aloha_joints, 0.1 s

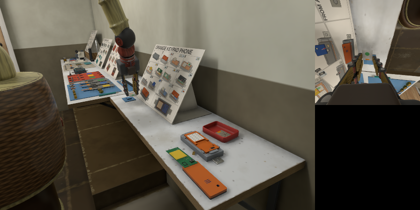R joints 4 18 46 97 68 23 32, 554 68 825, 20 35 -92, -97 20 -13, 33. Torso joints 249. Base. Camera 90 -770 1112, 55 75 -36, 79 -61 -6
[0.065, 0.311, 0.794, 1.690, 1.195, 0.400, 0.551, 0.25, 0.249, 0.000, 0.000, 0.000]

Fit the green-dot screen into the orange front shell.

[0.178, 0.312, 0.787, 1.702, 1.123, 0.427, 0.512, 0.21, 0.249, 0.000, 0.000, 0.000]
